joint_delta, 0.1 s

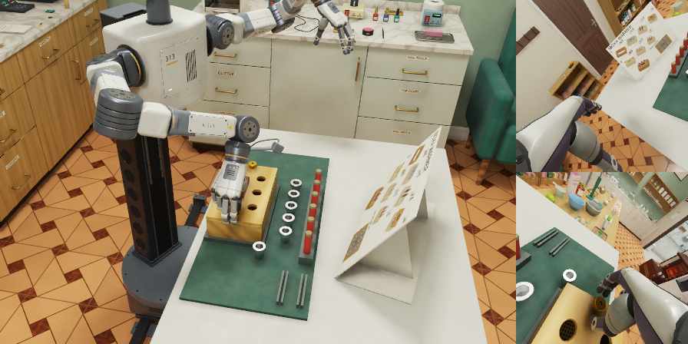R joints 103 35 -116 107 71 -97 140, 534 -227 964, 0 0 -100, 36 -93 0, 41, tips 14 18 125, 24 73 125, 7 73 125, -10 40 66, -21 39 59. L joints -2 82 43 122 87 -96 26, 403 424 1193, 0 0 -100, -100 0 0, 96, tips 15 12 123, 21 -106 124, 4 -106 125, -13 -107 122, -28 -104 102. Torso joints 717. Base. Camera 1189 -981 1810, -50 64 -58, 78 62 2

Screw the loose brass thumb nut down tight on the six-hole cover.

R517545479563418576375496t501503500i500500500m500500500r500500500l500500500 L500502499501500501502500 B500500500
